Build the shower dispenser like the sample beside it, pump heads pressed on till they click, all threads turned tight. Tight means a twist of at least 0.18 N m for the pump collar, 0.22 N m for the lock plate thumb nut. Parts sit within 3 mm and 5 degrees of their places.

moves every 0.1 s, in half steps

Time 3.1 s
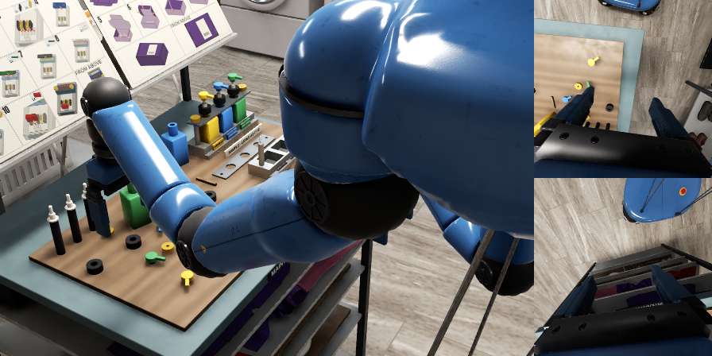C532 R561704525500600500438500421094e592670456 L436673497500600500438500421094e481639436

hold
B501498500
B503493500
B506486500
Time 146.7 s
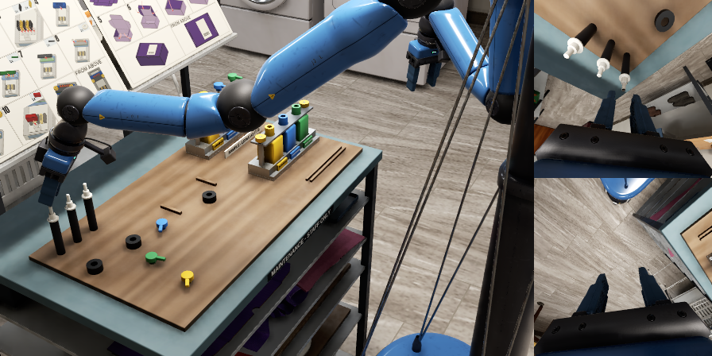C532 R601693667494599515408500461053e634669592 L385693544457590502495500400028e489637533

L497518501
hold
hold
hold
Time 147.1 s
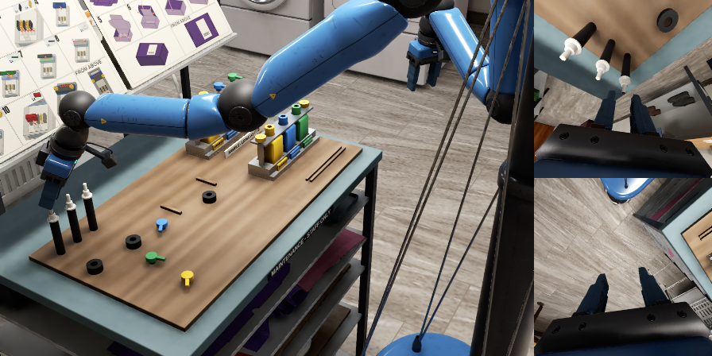C532 R601693667494599515408500461053e634669592 L385694544456590502496500400028e489637533

hold
hold
L499500502
hold
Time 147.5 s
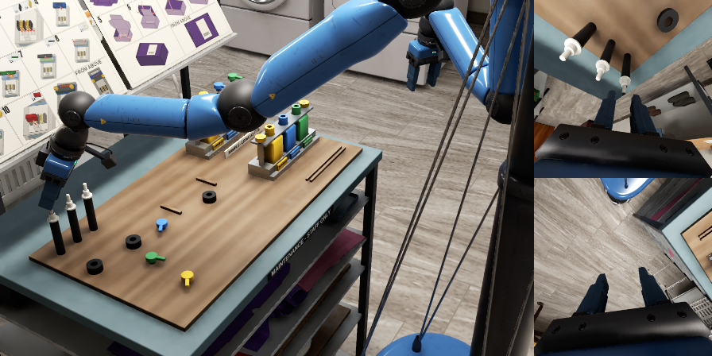C532 R601693667494599515408500461053e634669592 L384695545456590502495500400028e489637533

hold
hold
L501522498
L503542499
L503542499
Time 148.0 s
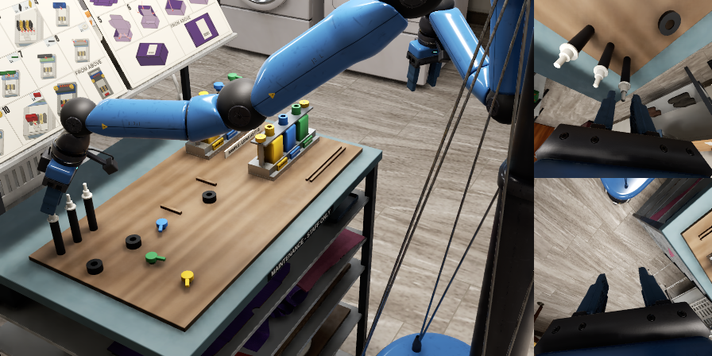C532 R601693667494599515408500461053e634669592 L385699545456590502495500400028e489636533

L500530500
L500516500
hold
hold
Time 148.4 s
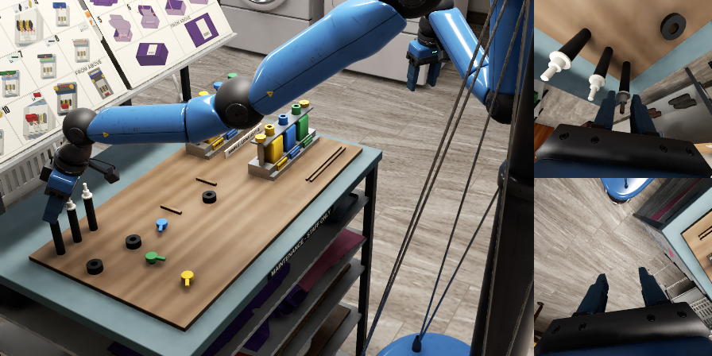C532 R601693667494599515408500461053e634669592 L385703545456590502495500400028e488635533

L502498501501500498480
L500500500
hold
hold
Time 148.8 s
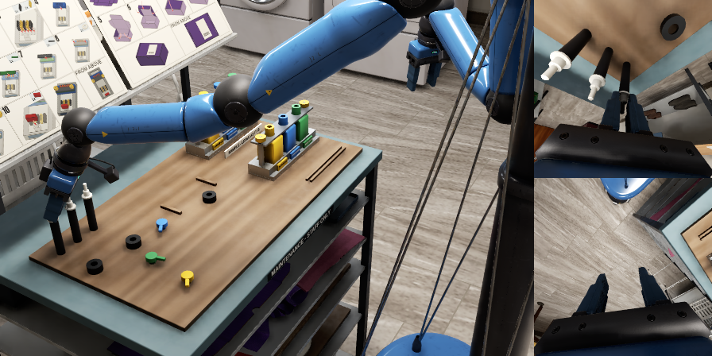C532 R601693667494599515408500461053e634669592 L385704545457590502495500400012e488634533

hold
hold
hold
L502500501500500500496
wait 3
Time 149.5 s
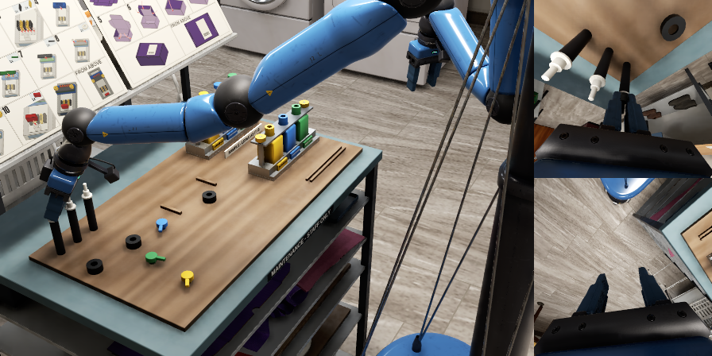C532 R601693667494599515408500461053e634669592 L385704545457590502495500400012e488635533

L500462500
L500424500
L502396501
L509384505498502499500
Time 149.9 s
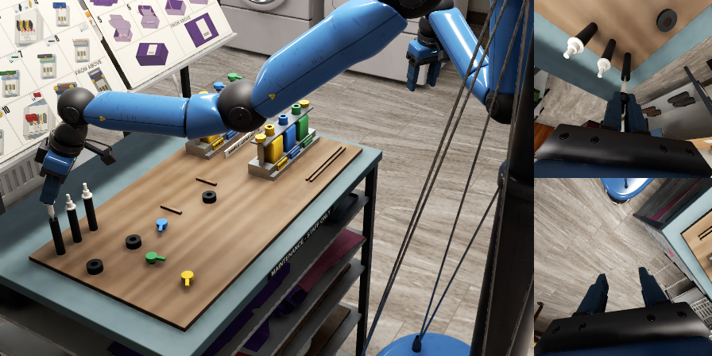C532 R601693667494599515408500461053e634669592 L385690545457590502495500400012e490637533

L534398524499508497500
L564426547499516497500
L588454565497524495500
L602476574497526495500
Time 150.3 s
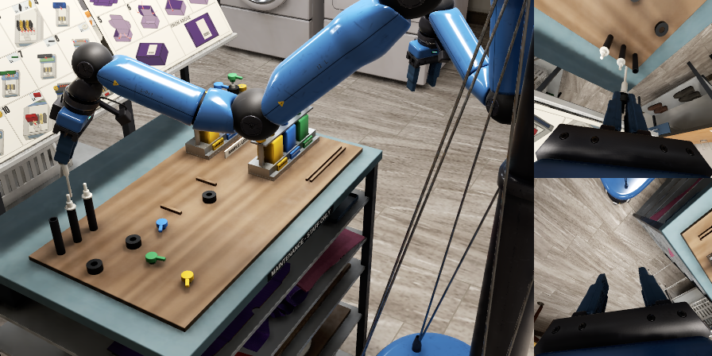C532 R601693667494599515408501461053e634669592 L397672554459591506484499401012e496644536

L605486575499528496500
L605488575500528494500
L605488575500528494500
L607492578499528496500
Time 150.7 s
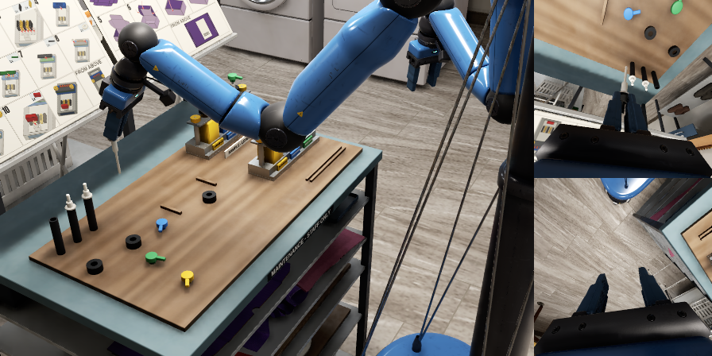C532 R601693667494599515408500461053e634669592 L420669570463592513464499407012e509653541

L605492577499528497500
L605492577501528498500
L607494578501528498500
L607494578501530498500
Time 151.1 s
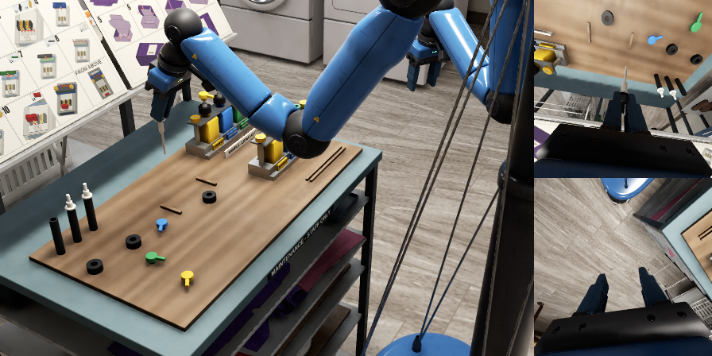C532 R601693667494599515408500461053e634669592 L443667586467592520446499416012e520659545

L607494578501530498500
L605496575503528499500
L607498578503528499500
L607498578503528499500
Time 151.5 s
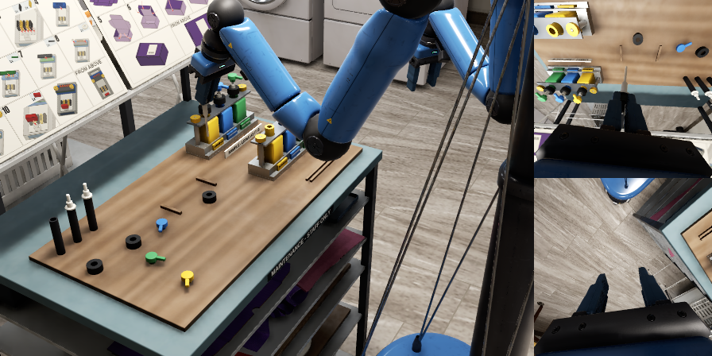C532 R601693667494599515408501461053e634669592 L467666603473592527429500429012e530662548

L605498577504528501500
L605500577504528501500
L605504577504528501500
L600512572503528503500
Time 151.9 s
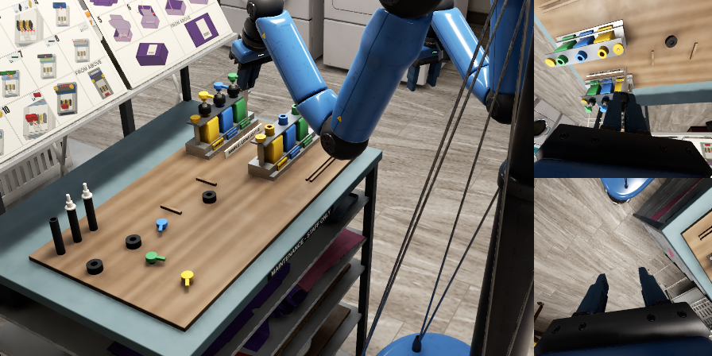C532 R601693667494599515408500461053e634669592 L490666620478591534416500445012e539664551

L571524551503520503500
L539534528504510501500
L515528511503504499500
L503514503
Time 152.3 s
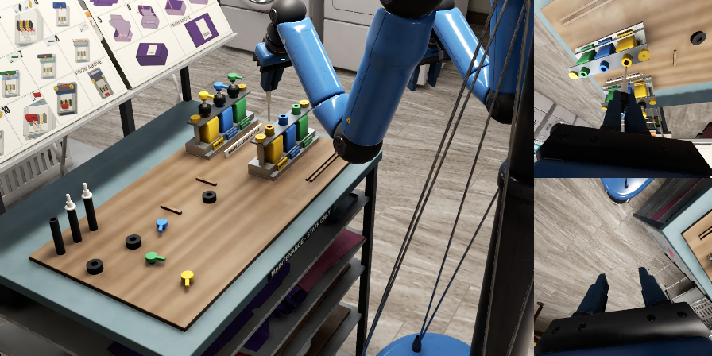C532 R602693667494599515408500461053e634669592 L500671627480590538411500454012e545666549

hold
hold
L500500500
hold
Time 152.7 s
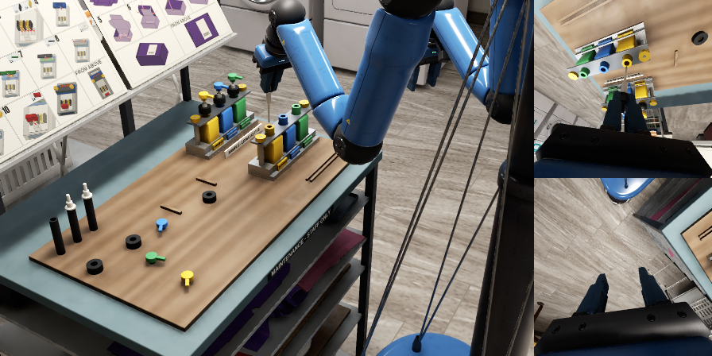C532 R601693667494599515408500461053e634669592 L500672627480590538411500454012e545666549

L501504498
L501520498
L500540500
L500548500
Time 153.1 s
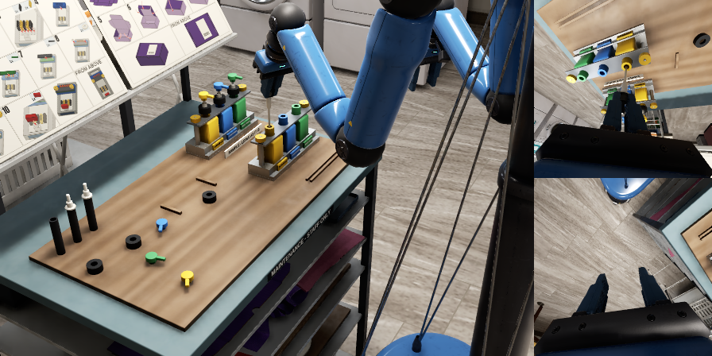C532 R601693667494599515408500461053e634669592 L500677627480590538411500454012e546667547

L500550500
L500550500
L501550498
L501548498
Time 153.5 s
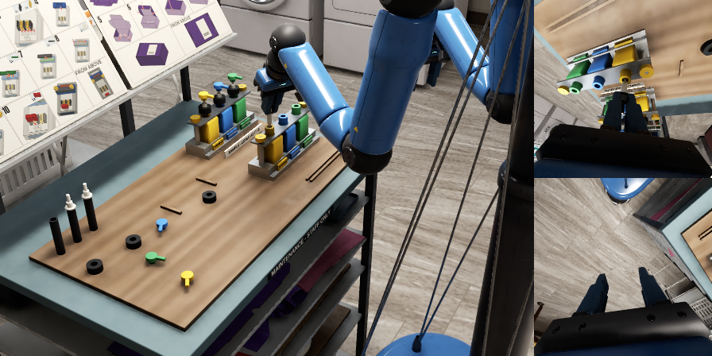C532 R601693667494599515408500461053e634669592 L500688627480590538411500454012e549668542

L500544500
L500534500
L500522500
L500512500
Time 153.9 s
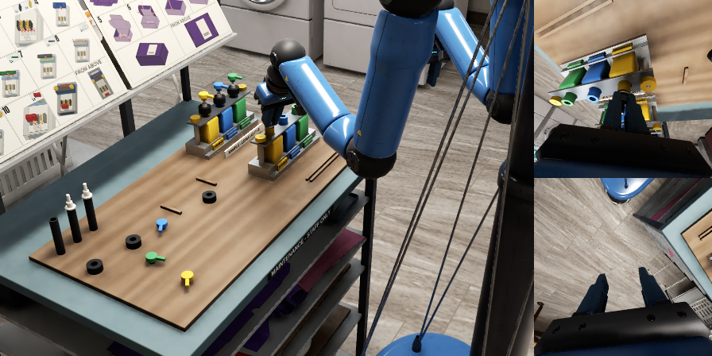C532 R601693667494599515408500461053e634669592 L500696627480590538411500454012e550669540

hold
hold
L501502498499500502512
hold
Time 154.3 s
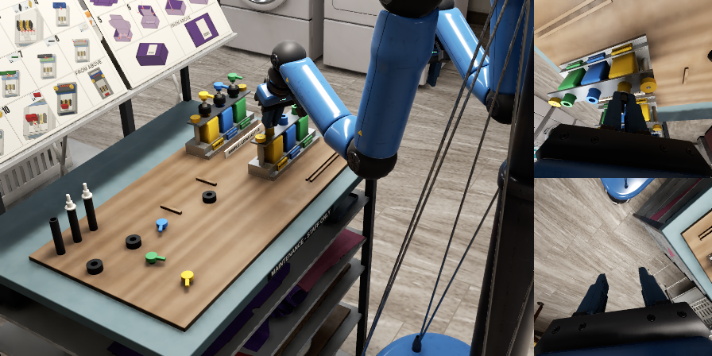C532 R601693667494599515408500461053e634669592 L500696627480590538411500454012e551669539

hold
L500502500
hold
hold
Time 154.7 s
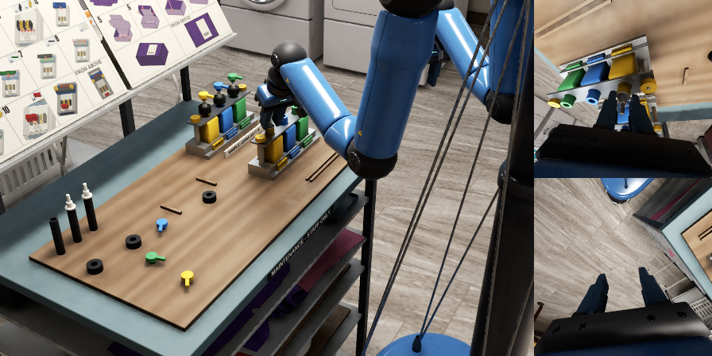C532 R601693667494599515408500461053e634669592 L500696627480590538411500454024e551669539

L500478500
L498442499
L477424486499494497504
L443432462497484497500
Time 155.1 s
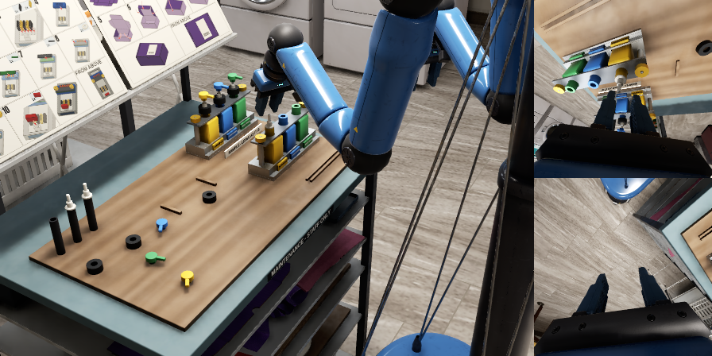C532 R602693667494599515408500461053e634669592 L497684625479591537413500451028e548668543

L414454442497476497500
L396480432497472497500
L389496427497470497500
L390500425496470499500
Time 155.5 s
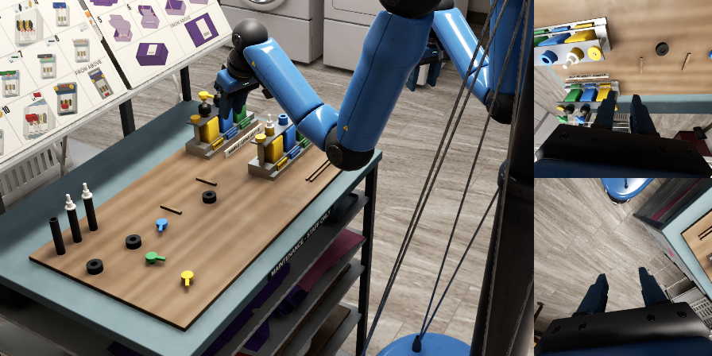C532 R601693667494599515408500461053e634669592 L474680610474592530425501434028e540666544

L391502428496470499500
L391504428496468499500
L389506427497468501500
L389506427499470502500
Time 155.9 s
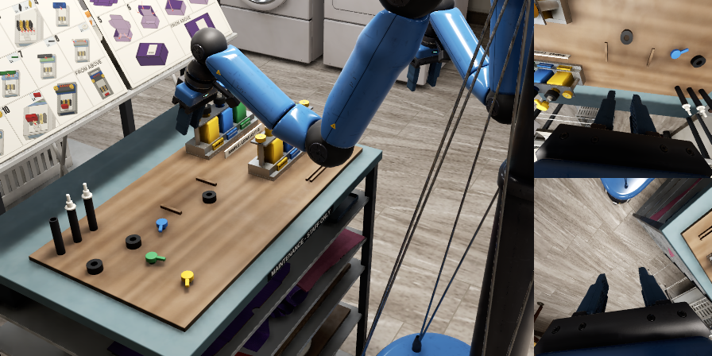C532 R601693667494599515408500461053e634669592 L450681594469593522443500418028e530663544

L390508425499468502500
L390508425499468502500
L389510427499468504500
L389512427499470504500
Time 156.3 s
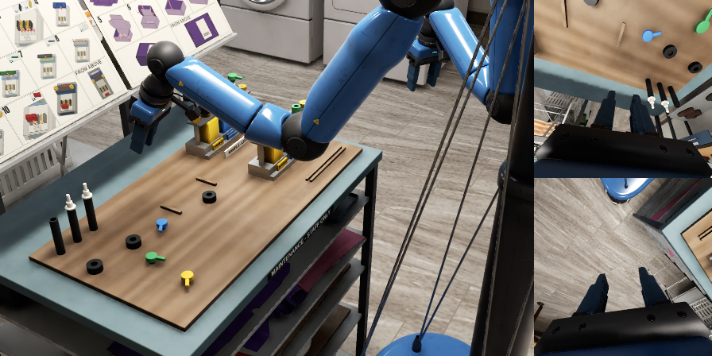C532 R601693667494599515408500461053e634669592 L426684578464592514463499407028e518658542

L391512428501470504500
L391512428501470504500
L391518428500470506500
L393524430502470507500
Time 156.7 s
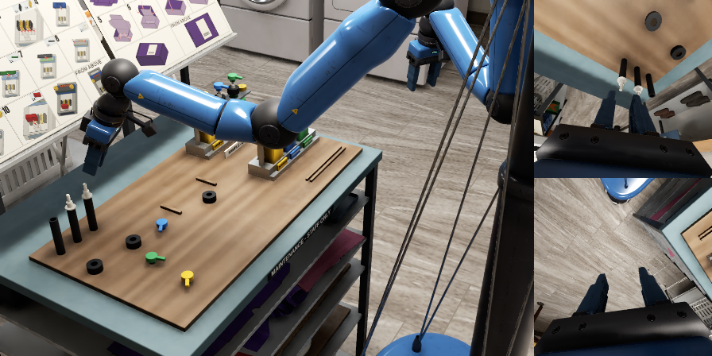C532 R601693667494599515408500461053e634669592 L405686564460591507482499402028e504650539

L413532444502476507500
L446540465501484504500
L475536485
L492516497499498502500
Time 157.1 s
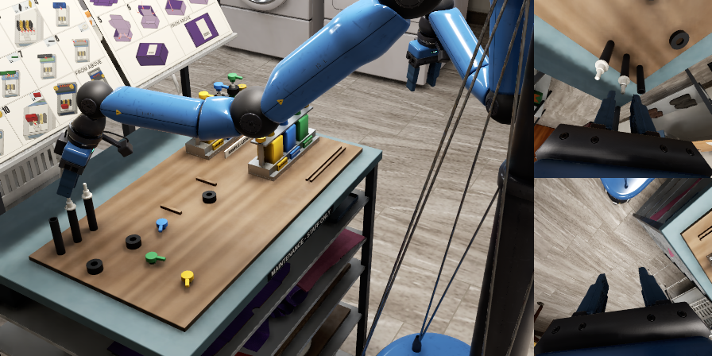C532 R601693667494599515408500461053e634669592 L391695555457590502495500400028e495642537

hold
hold
hold
L501522503
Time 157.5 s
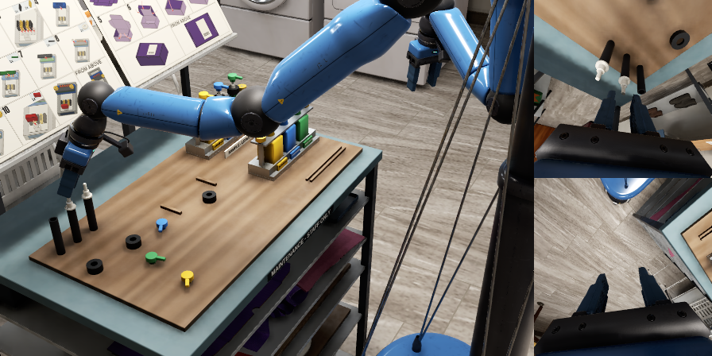C532 R601693667494599515408500461053e634669592 L391695555457590502495500400028e495642538

L501542503
L502544501
L500530500
L500516500
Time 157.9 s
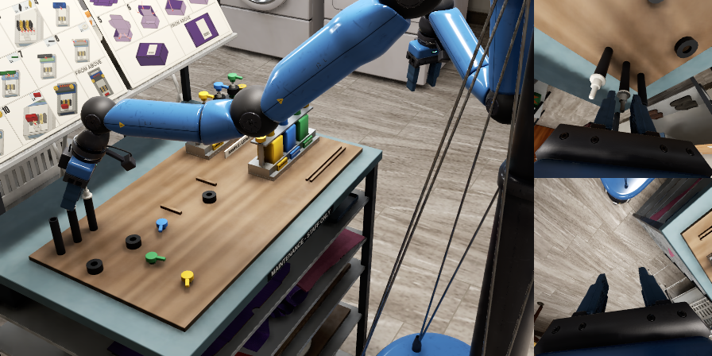C532 R601693667494599515408500461053e634669592 L391703555457590502495500400028e495642538

hold
hold
L502498501502500501480
hold
